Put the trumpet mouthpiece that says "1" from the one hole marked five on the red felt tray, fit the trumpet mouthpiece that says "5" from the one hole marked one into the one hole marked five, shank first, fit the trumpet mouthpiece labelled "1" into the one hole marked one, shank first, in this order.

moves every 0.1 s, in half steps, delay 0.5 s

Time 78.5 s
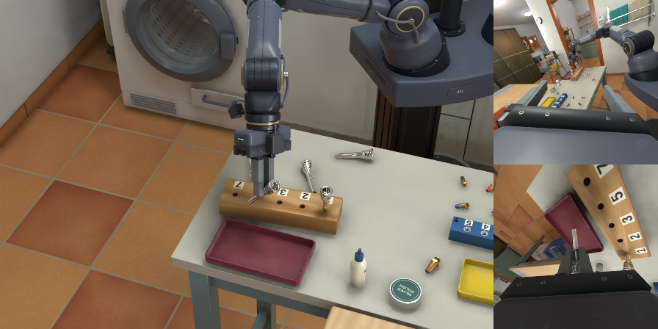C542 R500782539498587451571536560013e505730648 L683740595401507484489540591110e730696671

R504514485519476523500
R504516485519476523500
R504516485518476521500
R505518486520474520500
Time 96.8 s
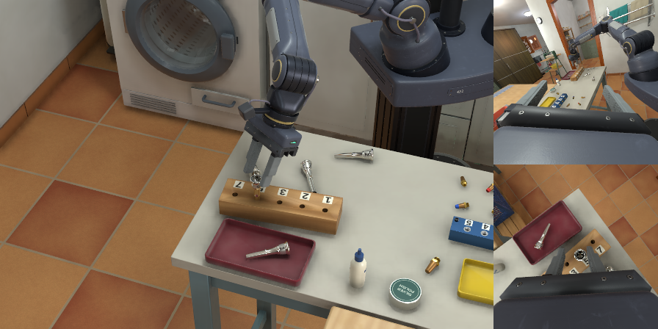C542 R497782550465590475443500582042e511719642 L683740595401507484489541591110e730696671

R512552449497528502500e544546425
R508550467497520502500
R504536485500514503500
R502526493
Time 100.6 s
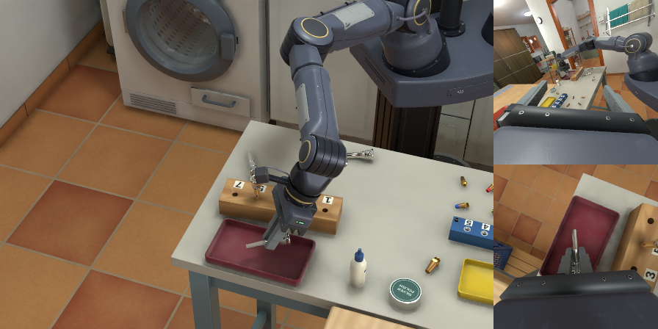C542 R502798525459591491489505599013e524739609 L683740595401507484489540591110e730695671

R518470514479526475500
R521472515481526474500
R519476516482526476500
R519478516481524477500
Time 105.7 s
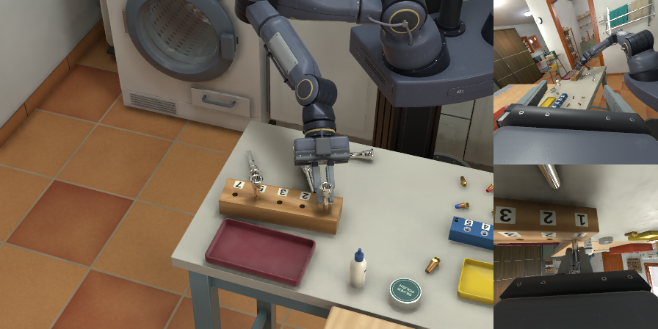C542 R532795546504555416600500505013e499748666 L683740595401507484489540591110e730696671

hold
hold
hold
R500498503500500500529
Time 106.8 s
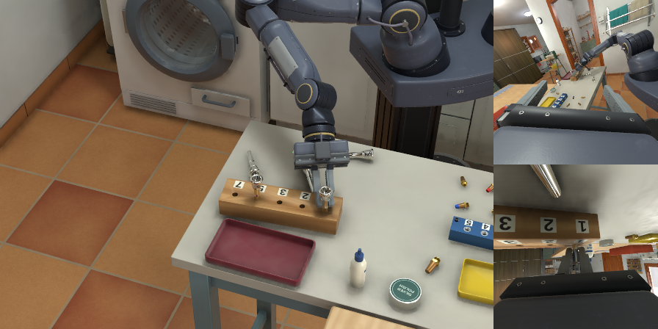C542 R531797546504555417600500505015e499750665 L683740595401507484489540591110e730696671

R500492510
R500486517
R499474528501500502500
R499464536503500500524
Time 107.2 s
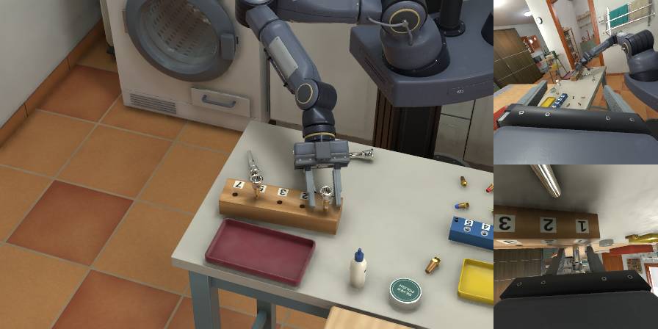C542 R532797546504555417600500505042e499750665 L683740595401507484489540591110e730696671

R499452538510500500500
R497442537518500501500e531374512
R498434531527500503500e539374506
R499430526531500502500e539400499
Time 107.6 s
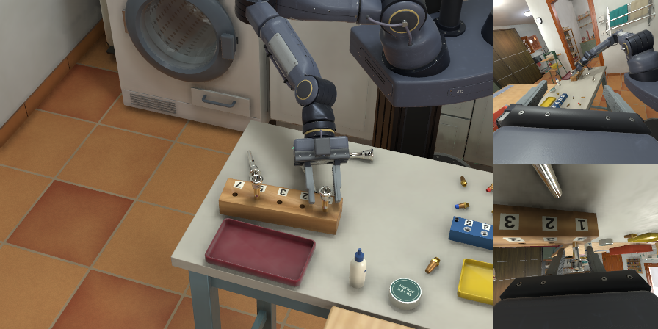C542 R531795548504555417600500505042e499749667 L683740595401507484489540591110e730696671

R501432522531500502500
R503436520530500500500
R502450516524500499500
R501464512517500500500
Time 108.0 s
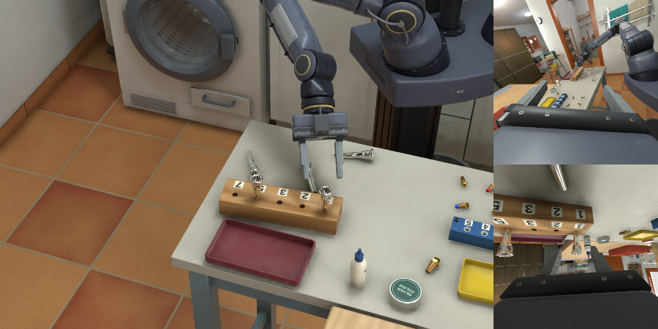C542 R531785556503563423600500504064e502730672 L683740595401507484489540591110e730696671

R500482507
hold
R500498503500500500500
hold
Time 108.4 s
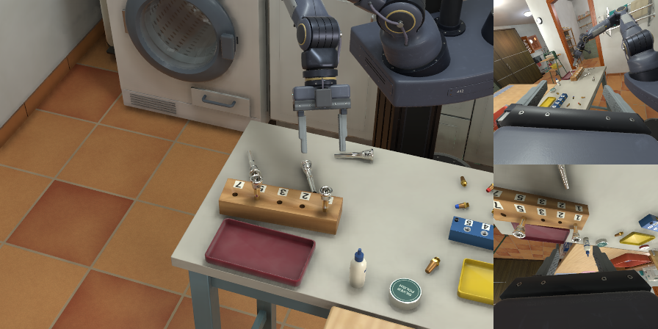C542 R531771560502579438600500504066e509714671 L683740595401507484489540591110e730696671

hold
hold
hold
hold
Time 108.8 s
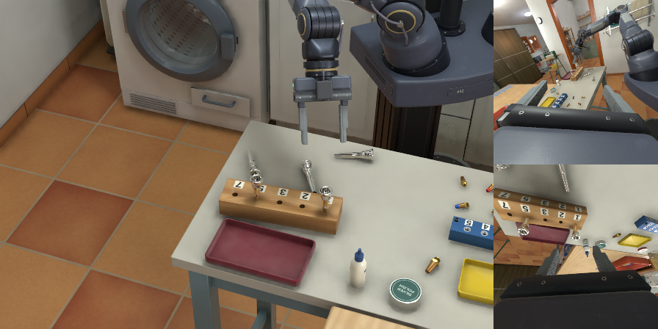C542 R531768561502582443600500504066e510712670 L683740595401507484489540591110e730696671

hold
hold
hold
hold
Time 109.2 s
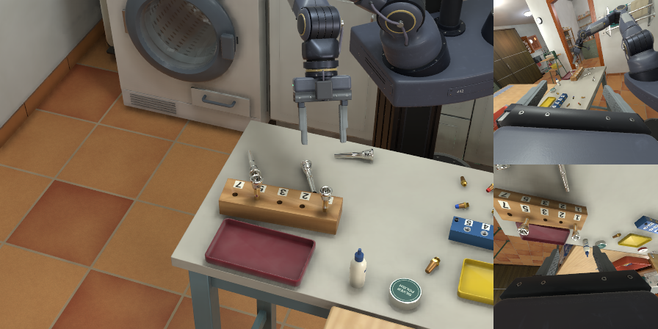C542 R531768561502582443600500504066e510712670 L683740595401507484489540591110e730695671

hold
hold
hold
hold
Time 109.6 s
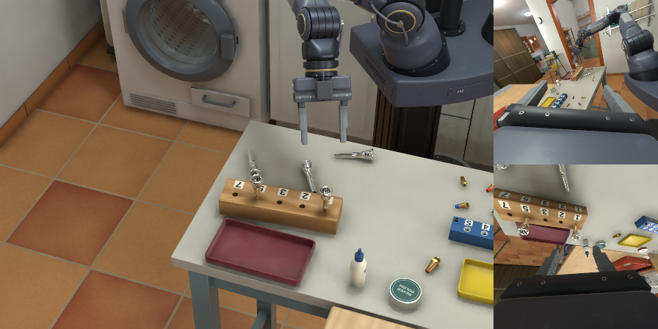C542 R531768561502582443600500504066e510712670 L683740595401507484489540591110e730695671

done
